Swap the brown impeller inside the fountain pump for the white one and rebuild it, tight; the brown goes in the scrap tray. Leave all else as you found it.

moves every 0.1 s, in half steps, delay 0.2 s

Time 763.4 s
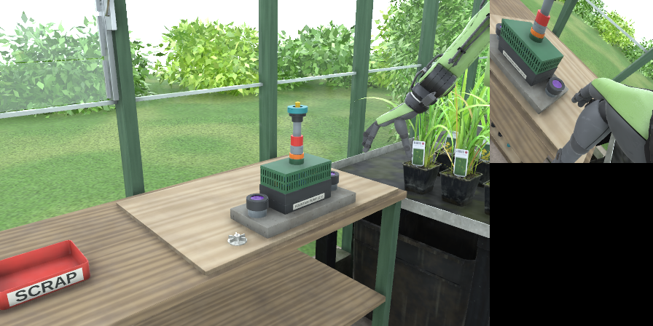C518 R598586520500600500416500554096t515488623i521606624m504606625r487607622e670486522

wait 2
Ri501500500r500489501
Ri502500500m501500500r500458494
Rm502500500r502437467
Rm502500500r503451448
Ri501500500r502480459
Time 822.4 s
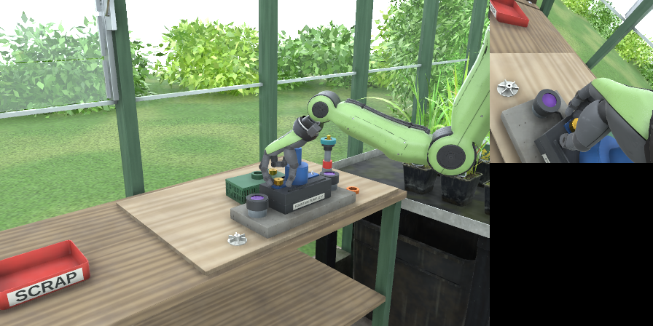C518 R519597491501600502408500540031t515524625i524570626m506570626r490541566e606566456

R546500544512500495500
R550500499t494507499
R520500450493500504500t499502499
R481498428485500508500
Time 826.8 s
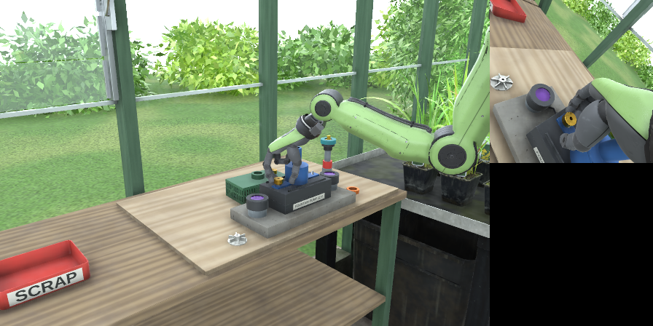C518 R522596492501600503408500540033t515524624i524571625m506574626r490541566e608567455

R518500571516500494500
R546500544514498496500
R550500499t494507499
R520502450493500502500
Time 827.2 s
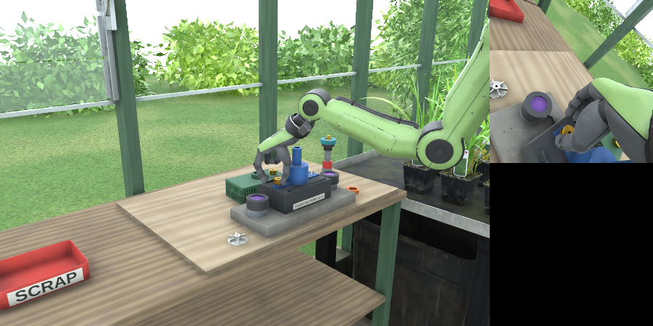C518 R520596500504599509408500540034t518520625i524569625m506570625r490541566e608566461

R481498428484500506500t500501500
R456500450486500504500
R452502495
R479500546507500498500t500499500
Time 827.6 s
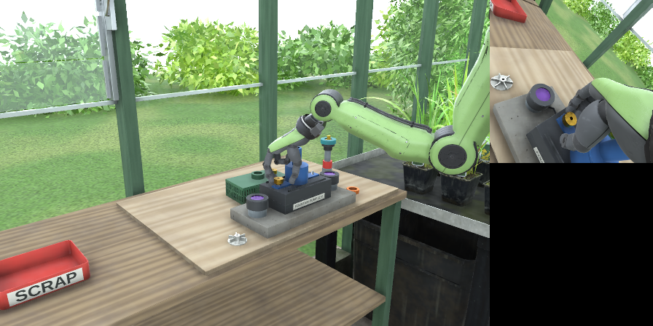C518 R522596491501600503408500539033t515524624i524571625m506574626r490541566e608567455

R518500571514500494500
R546500544512500495500
R549500501t494507499
R520500452493500502500t499503500
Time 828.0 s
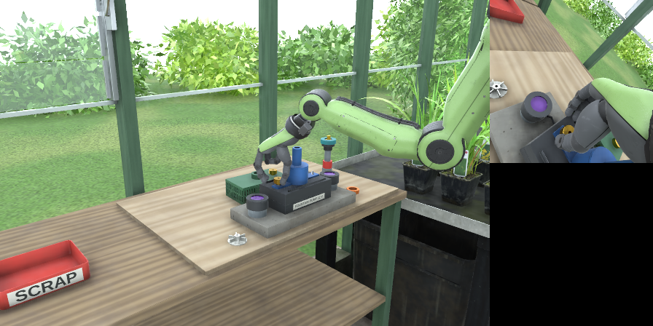C518 R521596500504599509408500540035t517520625i524569625m506570625r490541566e608566461

R481498426484500506500t500501500
R456500450486500504500
R452502495496498501500
R479500546507500496500
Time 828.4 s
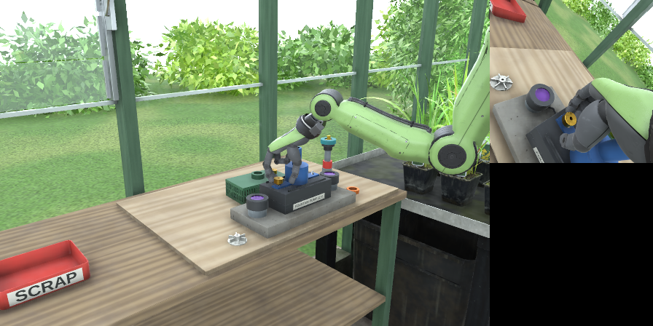C518 R522596491501600503408500540033t515524624i524571625m506573626r490541566e608567455

R518500571514500494500
R546500544514500496500
R551498504t497506499
R535500487t499502500
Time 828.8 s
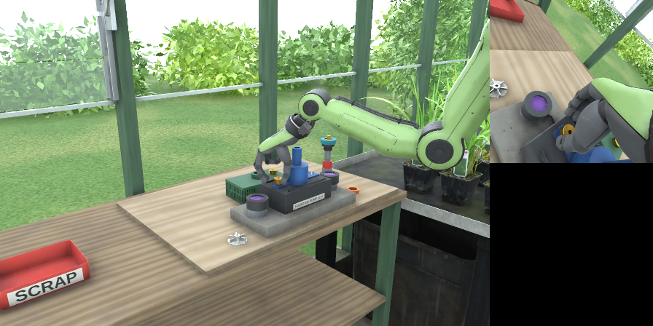C518 R521596500504599509408500540034t516521625i524569625m506570625r490541566e608566461

R515498492
R503502497
hold
Rt500499500
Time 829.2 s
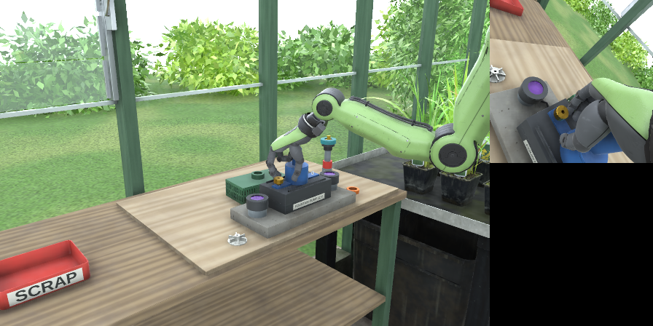C518 R527596499504599511408499540031t515524624i524572626m506570625r490541566e613567460

R488500470493500502500i500497500
R472500436484500506500
R458500443484498504500i500492499
R450500480
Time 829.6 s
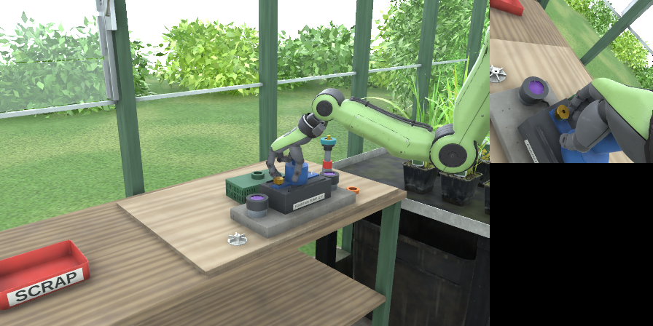C518 R525596496503600507408499540034t515524624i524576626m506570625r490541566e611567456

R473498515502500501500i500500499
R514500531507500498500i500502500
R530502525507500498500
R518498511
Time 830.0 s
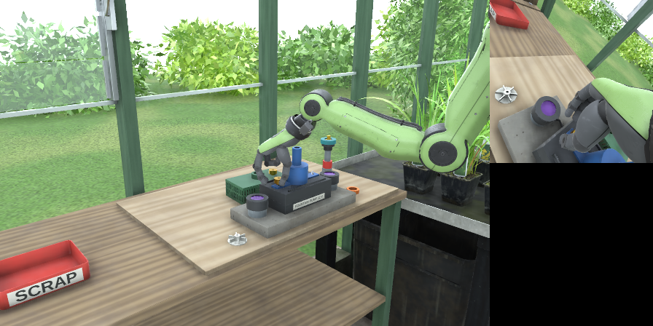C518 R518596493502600504408500539030t515523624i524568625m506570625r490541566e607566457

R504498501
Rt500502500i500499500m500498500
R498500499500500500500t500505500i500495500m500495500
Rm500495500
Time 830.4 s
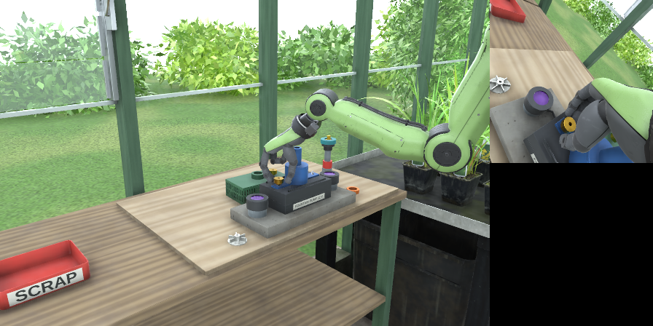C518 R522596496503600506408500539031t515523624i524570625m506570625r490541566e608566458

R502500501t500504500i500495500m500495500
Rt500504500i500495500m500495500
Rt500504500i500495500m500499500
Rt500502500i500499500m500498499
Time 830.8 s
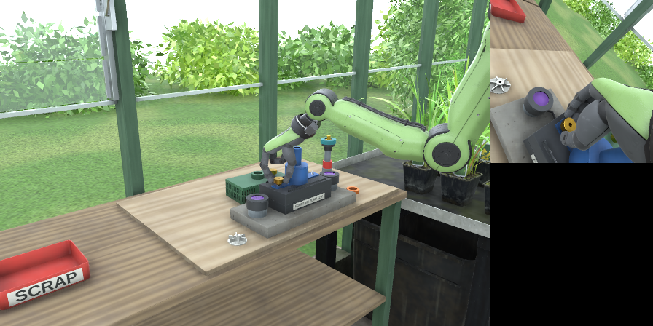C518 R522596496503600506408500539021t515528624i524564625m506564626r490541566e608566458

Rt501508498i499497499m500495498r500500499
Rt501513496i499495498m500493497r500500497
Rt501511496
Rt501512496i499493498m500492497r500500497
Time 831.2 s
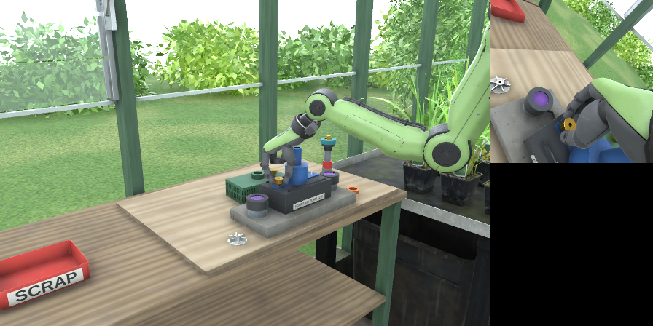C518 R521596496503600506408500539018t515530625i524563626m506563626r490541565e608566458

Rt501512497r500500497
hold
Rm499493498r500500497
R500488500
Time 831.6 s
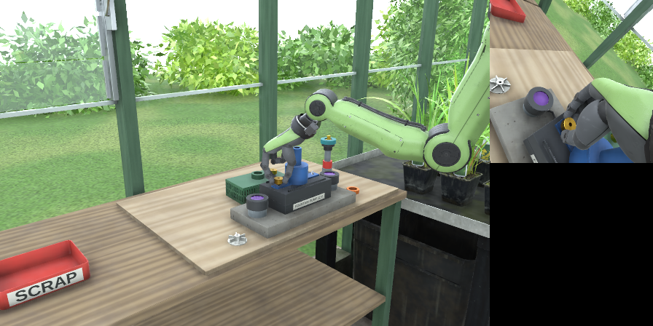C518 R521596496503600506408500539017t515530624i524562625m507562625r490541561e608567458

R499474502r500501497
R489472516500504500500
R473486536500508500500
R459500559500512500500r500501499
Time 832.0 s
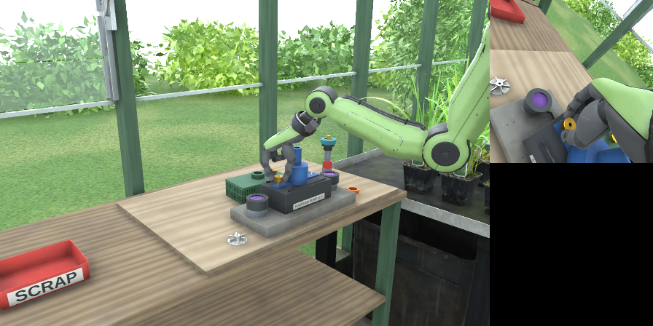C518 R521593496503600507408500540017t515530624i524562625m506562626r490541558e607566459

R449512573500514500500t501513496
R444516582500514500500t501515496i499493498m500492497r500501499
R444516582500512500500t502517495i499492497
R447514579502510501500m500491496
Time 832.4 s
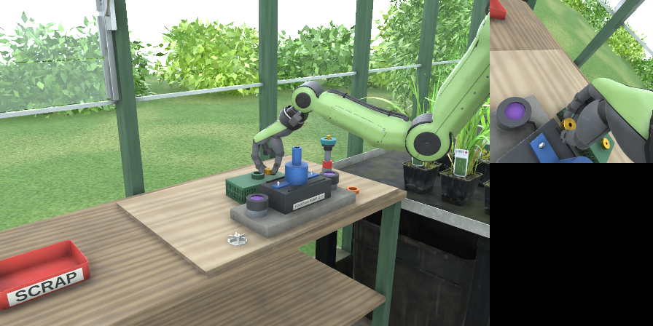C518 R512594509504600506412501548017t515530624i524562625m506562626r490542556e596559469

R451516571501508502500i498491497
R464528556
R477542537502502501500t501518495i498492498
R488544520
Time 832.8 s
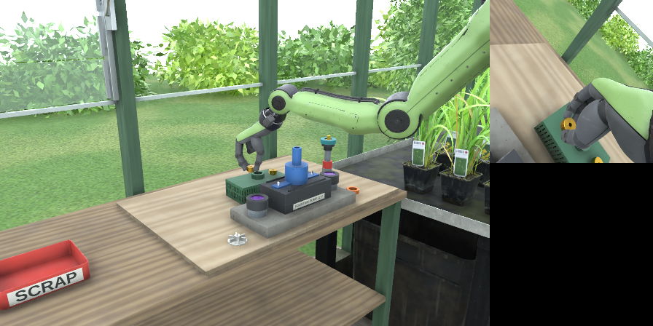C518 R501597524504600505416500554017t515530624i524562625m507562625r490543556e585548477

R496536507
R500522500
R501510498
hold
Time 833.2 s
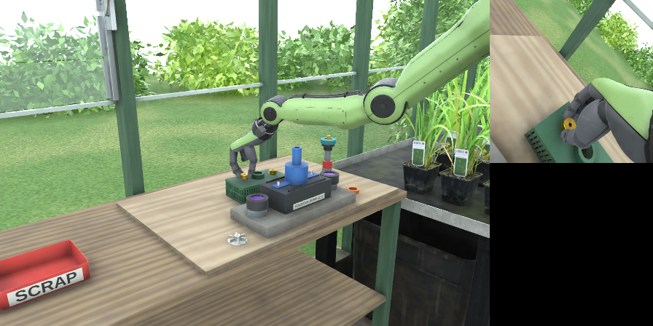C518 R499606528504600506416500554017t515530625i524562625m507562625r490543556e581544479

R500500500500500500500
Rt502516495m499492497
Rt501507498i500497499m500496499
Rt500499500i500501500m500501500
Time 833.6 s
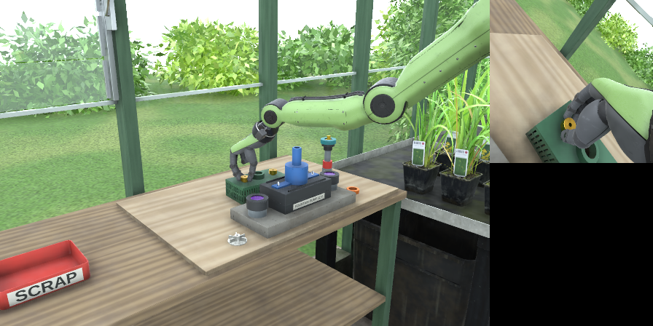C518 R499606528504600506416500554017t515530625i524562625m506562625r490543556e581544479

Rt500498500i500502500m500502500
Rt500498500i500503500m500503500
Rt500497500i500504500m500504500
Rt500495500i500506500m500506500r500499503
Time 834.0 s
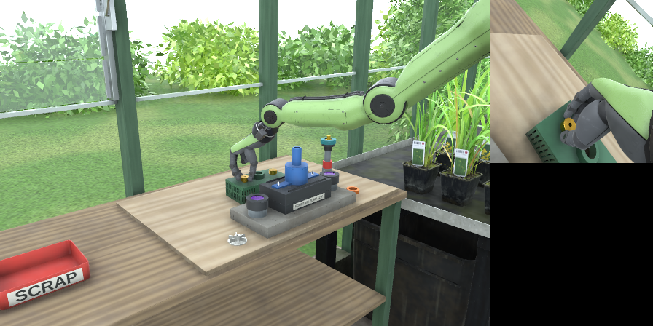C518 R499606528504600506416500554022t515528625i524564626m506564626r490543556e581544479

Rt500496500i500504500r500499505
Rt500498500r500499505
Rr500499506
Rr500499505
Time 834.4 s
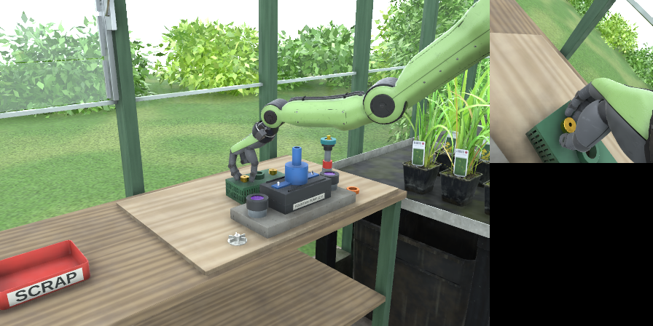C518 R499606528504600506416500554031t515523625i524570626m506570626r490542560e581544479

hold
hold
R500480500r500500501
R502458499500502500500i500501500
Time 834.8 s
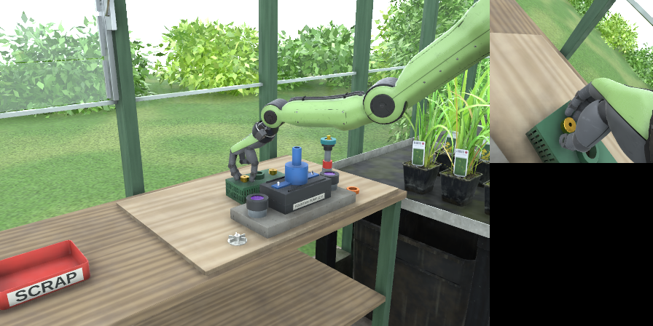C518 R499606528504600506416500554032t515523625i524570626m506570626r490541565e581544479

R512446493500504500500
R523442486500504500500
R536442477498506501500
R543440471498508501500
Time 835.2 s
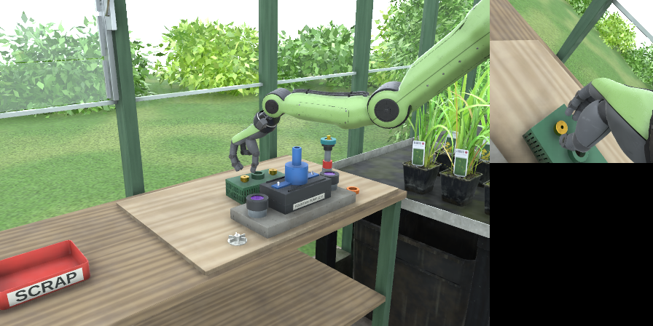C518 R501596527504600506417500555032t515523625i524570626m506570626r490541566e585548478

R553438467498508501500
R556432464498508501500
R558432462496510501500
R561436461496510501500
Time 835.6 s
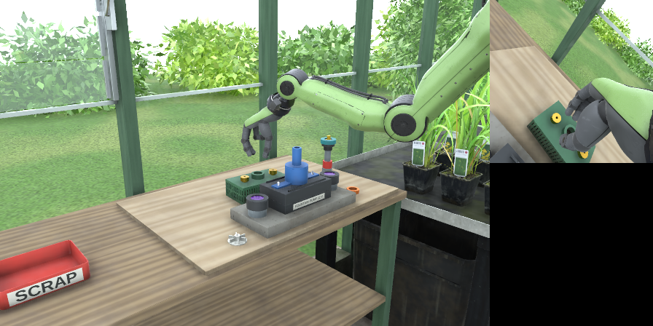C518 R512583520502600504420499560032t515523625i524571626m506570626r490541566e595555475

R568452457496510501500
R574470452496510501500
R571490455496508501500
R560506463498506501500
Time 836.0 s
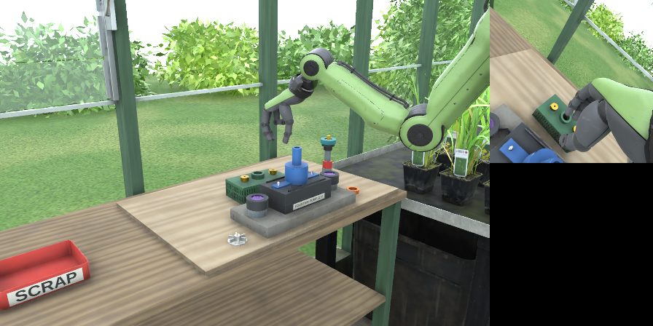C518 R526572511501600501425500566032t515523625i524571626m506570626r490541566e604561473

R535510479498504501500
R511504491
hold
hold
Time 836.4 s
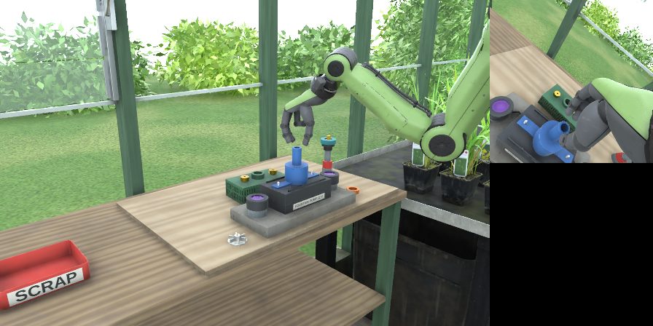C518 R535573506499600500427499568032t515523625i524571626m506570626r490541566e612564471

hold
R500500500
R500510500
R499524502500498500500
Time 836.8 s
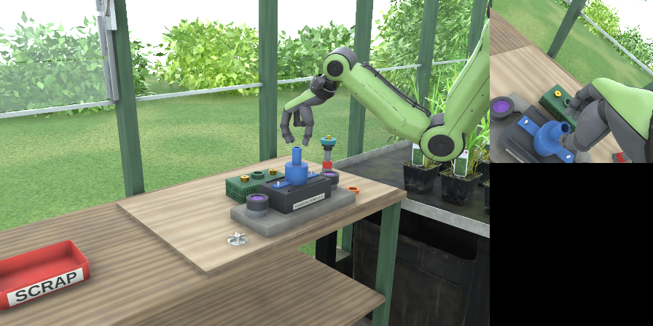C518 R534573506500600500427500568032t515523625i524571626m506570626r490541566e612564471

R500534500
R500534500500498500500
R500528500t500506500i500494500m500494500
R500518500
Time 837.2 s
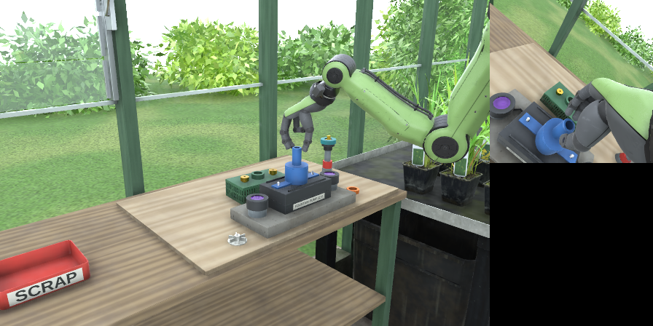C518 R534579506500600500426500567032t515523625i524571626m506570626r490541566e614565469

R500508500t500506500i500494500m500494500
Rt500505500i500494500m500494500
R500500500t500500499i500494500m500499500
Rt500503499i500498499m500498499
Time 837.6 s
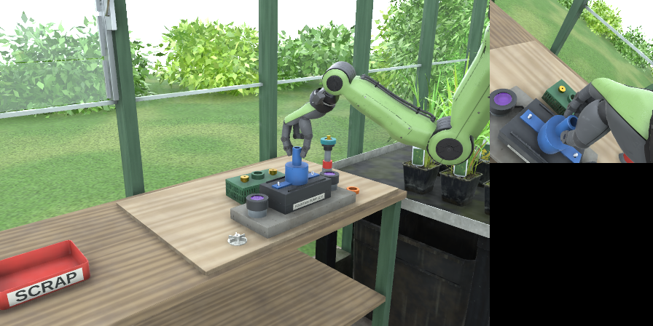C518 R534581506500600500426500567020t515529625i524564626m506564626r490541566e615565469

Rt501514496i499495498m500493497r500500499
Rt502522493i498492497m500490496r500500497
Rt502522493i498491497m499490496
Ri498490496m499489495r500500497
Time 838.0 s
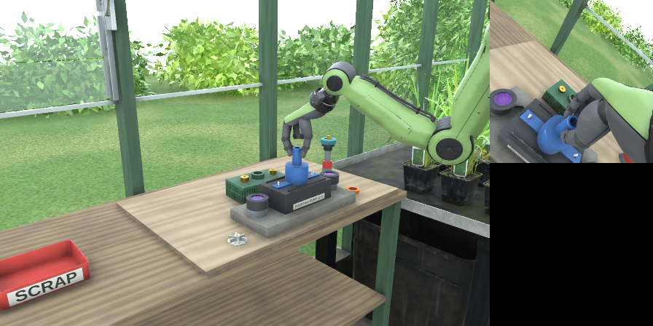C518 R534581506500600500426500567017t515531624i524562625m507563626r490541565e615565469

Rr500500497
hold
Rt503521493i498490497r500500497
R500490500t503522492m500489495
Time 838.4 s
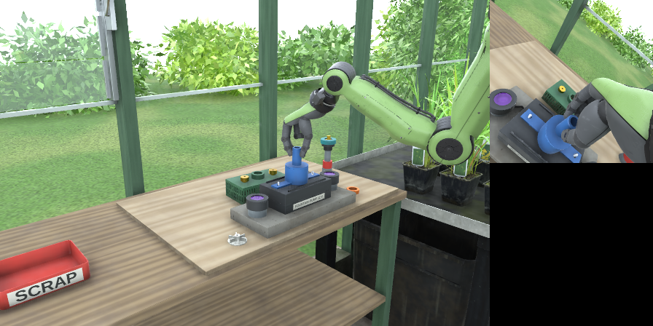C518 R534581506500600500426500567016t515531624i524562625m506563625r490541561e615565469

R500474500i498489497r500501497
R500462500500502500500t503523492m500488495
R500456500i498488496r500501498
R500456500500504500500t503526490i498487495m499487494
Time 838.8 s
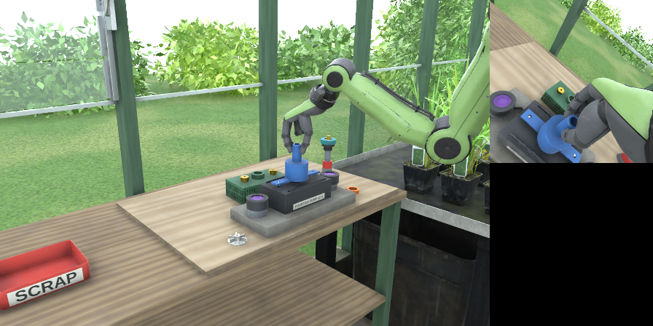C518 R534577506500600500426500568016t515531624i524562625m506563625r490542558e613565470

R501456502500504500500t503528489i498486495m499486494r499501499
R505468518500510500500
R512490545500520500500
R521508566500530500500
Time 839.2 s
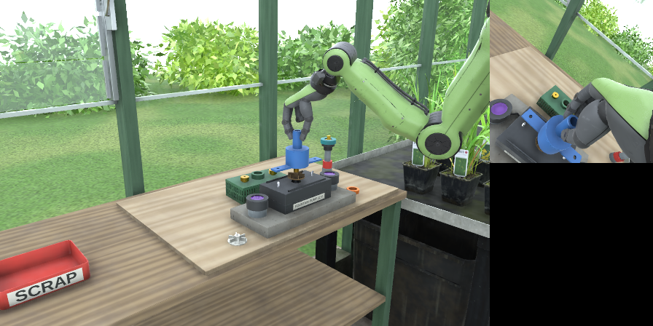C518 R535569507500600500429500571015t516531624i525562625m506562625r489543556e610563473

R526518580500534500500
R528520587500536500500
R527522589500536500500
R529526589500534500500
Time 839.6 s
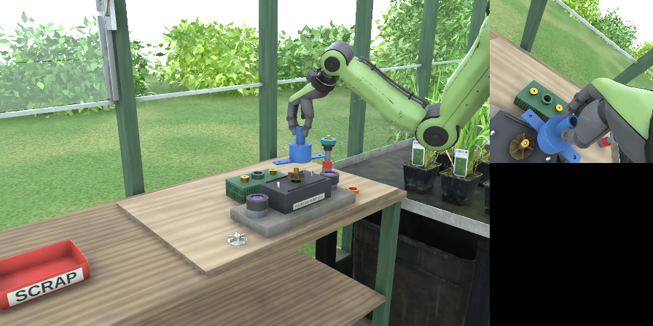C518 R539572523500600500448500585015t516531624i525562625m506562625r489543556e614559483

R531532592500534500500
R531540592500532500500
R531546590500528500500
R528554585502522501500
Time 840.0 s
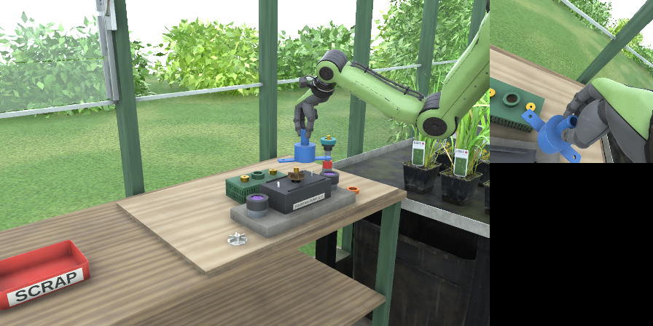C518 R545579542500600499471501596015t516531624i525562625m506562625r489543556e617555491

R527562580502516501500
R524568565502510501500
R517572544500502500500
R510564524500496500500
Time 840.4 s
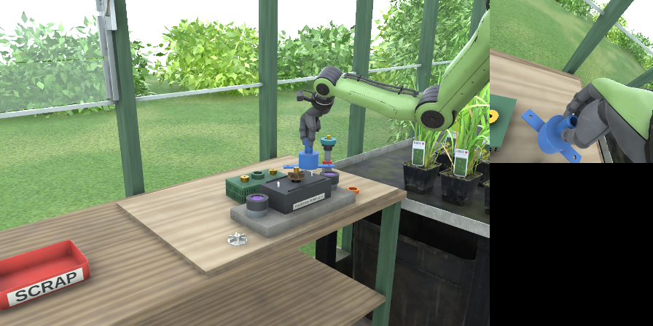C518 R550592559500600500483500599015t516531624i525562625m506562625r489543556e618551495

R504548509502492501500
R502528501502494501500
hold
hold
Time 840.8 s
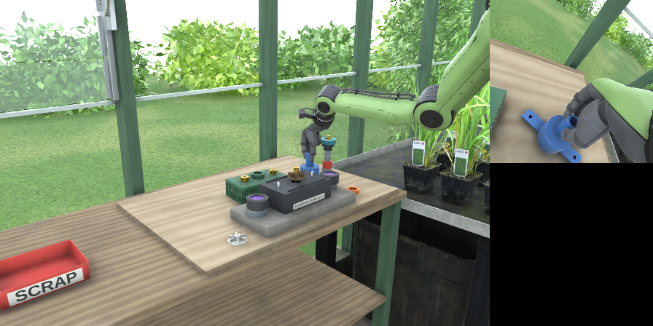C518 R551603562500600500480500598015t516531624i525562625m506562625r489543556e617552495

hold
R500500500t501521493i497489497m500490496
Rt500507498i499496499m500496499
Rt500499500i500501500m500501500
Rt500498500i501502500m500502500
Rt500498500i500503500m500503500
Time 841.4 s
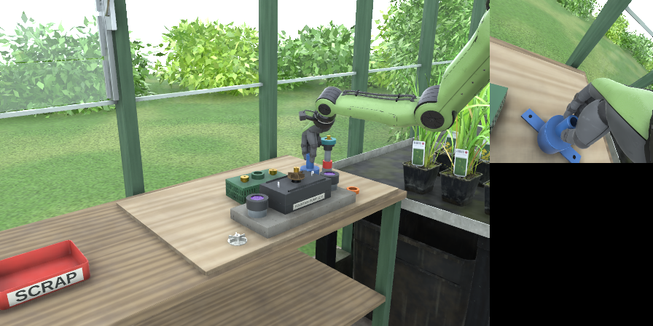C518 R551603562500600500480500598018t515530624i524563626m506563626r489543556e617552494

Rt500497500i500504500m500504500
Rt500494500i500506500m500506500r500498504
Rt500495500i499505500r501498506
Rr501498506
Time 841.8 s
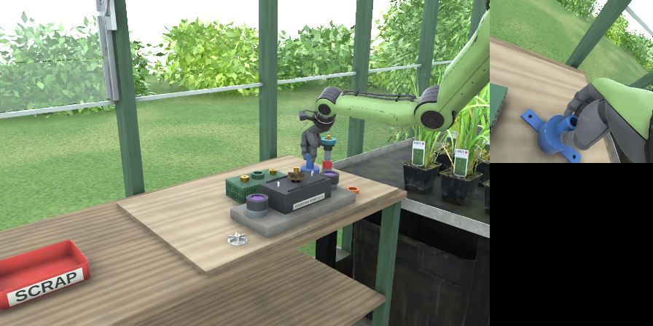C518 R551603562500600500480500598027t515526624i525567626m506568626r489542557e617552494

Rr500499505
Rr500500504
hold
hold
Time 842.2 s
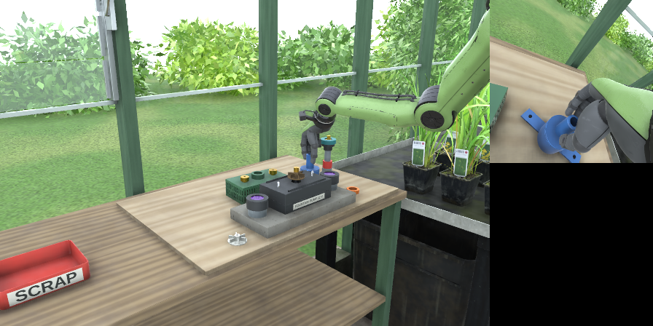C518 R551603562500600500480500598033t515523624i524570626m506571626r490540565e617552494

R500484500500502500500
R500468500500506500500t500501500
R500460500500506500500
R500464500500506500500
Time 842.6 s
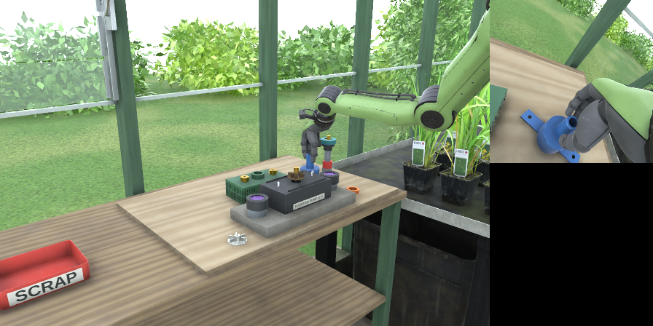C518 R551600562500600500482500598033t515523624i524570626m506571626r490540566e618552495

R500476500
R500492500500502500500
hold
hold
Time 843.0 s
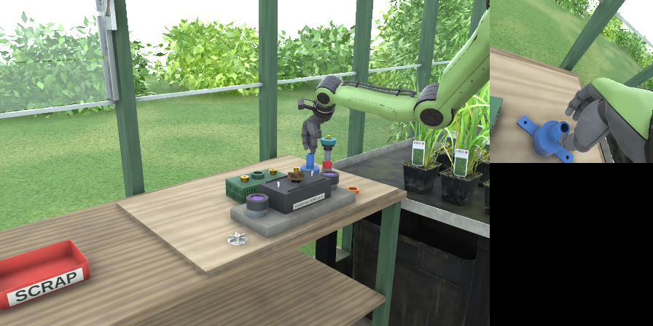C518 R552595562500600500485500599032t515524624i524570626m506571626r490540566e618551496

hold
Rt500496501i500505501m500496497
Rt499485502i497517502m499483486
Rt500474501i496527500m499476470
Rt500471498i494527497m500479457
Rt501479496i494517496m501490469
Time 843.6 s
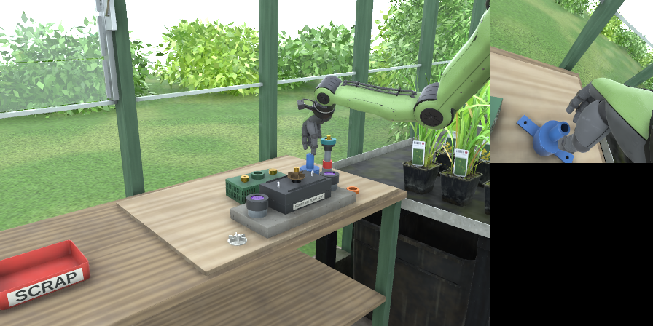C518 R552595562500600500485500599047t515508627i521588628m505553609r490540566e618551496

Rm501498485
Rt500496499m501500495
Rm500501496
R499498498t500508502i500493502
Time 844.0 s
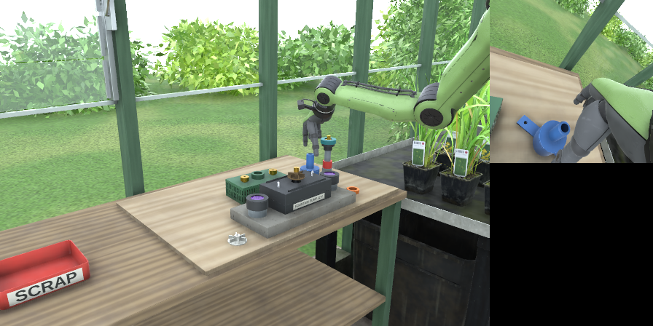C518 R552595562500600500485500599071t515488623i515605624m506543578r490540566e618551496

R492494477500494500500t500514502i500482502
R483490450500486500500t500513501
R476486423500478500500t500510500i500489500
R471480405500472500500t500509499i500490499
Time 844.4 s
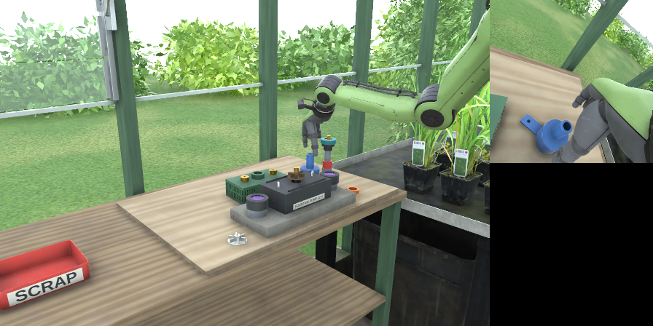C518 R550594557500600500480500598051t515500625i515589626m506544575r490540566e619553494

R467480395500466500500t500510500i500490500
R466480393500464500500t500511500i500488500
R465482395498462499500t500511500i500488500
R464480397498462499500t500509500i500489500
